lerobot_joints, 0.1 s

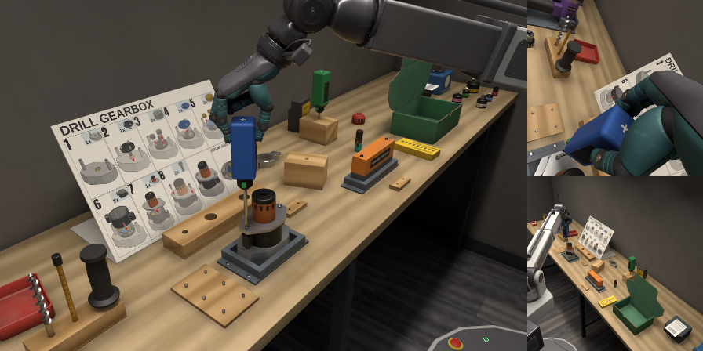R joints -26 104 187 -4 -68 7, 728 336 287, -2 -1 -100, 94 33 -2, 35, tips 19 19 122, 23 70 123, 6 69 122, -8 29 64, -17 31 57. Torso joints 693. Base. Camera 469 971 575, 29 -83 -48, -95 -32 -1
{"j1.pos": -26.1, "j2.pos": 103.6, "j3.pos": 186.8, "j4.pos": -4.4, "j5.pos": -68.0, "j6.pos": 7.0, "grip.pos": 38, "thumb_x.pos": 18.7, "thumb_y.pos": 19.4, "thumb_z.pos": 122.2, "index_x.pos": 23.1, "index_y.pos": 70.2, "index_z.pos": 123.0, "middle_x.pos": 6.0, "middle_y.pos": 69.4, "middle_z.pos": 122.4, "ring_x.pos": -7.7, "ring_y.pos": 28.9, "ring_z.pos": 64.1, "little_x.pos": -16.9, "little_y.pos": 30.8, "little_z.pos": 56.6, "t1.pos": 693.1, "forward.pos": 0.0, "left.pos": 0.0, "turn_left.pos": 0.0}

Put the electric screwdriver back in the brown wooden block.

{"j1.pos": -26.2, "j2.pos": 103.7, "j3.pos": 187.1, "j4.pos": -4.4, "j5.pos": -68.1, "j6.pos": 7.1, "grip.pos": 22, "thumb_x.pos": 19.2, "thumb_y.pos": 60.3, "thumb_z.pos": 105.2, "index_x.pos": 20.9, "index_y.pos": 46.9, "index_z.pos": 116.2, "middle_x.pos": 5.3, "middle_y.pos": 50.3, "middle_z.pos": 114.2, "ring_x.pos": -8.1, "ring_y.pos": 29.3, "ring_z.pos": 62.4, "little_x.pos": -16.3, "little_y.pos": 30.8, "little_z.pos": 58.1, "t1.pos": 693.2, "forward.pos": 0.0, "left.pos": 0.0, "turn_left.pos": 0.0}
